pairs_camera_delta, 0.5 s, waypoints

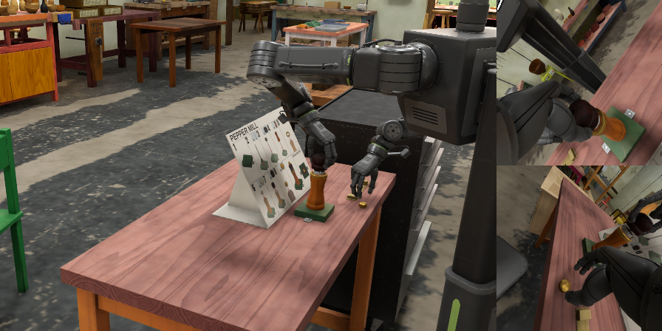R 356 82 1681, -4 94 34, -81 17 -56, 39, tips 12 13 104, 20 65 106, 5 65 105, -8 34 55, -18 33 50. L 209 -9 1586, 1 93 36, -75 -23 63, 38, tips 10 -12 104, 20 -61 105, 5 -62 105, -8 -36 47, -18 -35 43. Base. Camera 690, 4 -94 -34

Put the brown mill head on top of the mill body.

R: position x=+0 y=+0 z=+0 thumb thumb_x=+0 thumb_y=+1 thumb_z=+0 index index_x=+0 index_y=+0 index_z=+0 middle middle_x=+0 middle_y=+0 middle_z=+0 ring ring_x=+0 ring_y=+0 ring_z=+0 little little_x=+0 little_y=+0 little_z=+0 | L: position x=-1 y=+10 z=+5 rotation rx=+0.1 ry=-6.1 rz=-2.2 grip=-15 thumb thumb_x=+2 thumb_y=-17 thumb_z=-3 index index_x=-1 index_y=+9 index_z=-1 middle middle_x=+0 middle_y=+8 middle_z=-2 ring ring_x=+0 ring_y=+0 ring_z=+0 little little_x=+0 little_y=+0 little_z=+0 | base forward=+0 left=+0 turn_left=+0.0
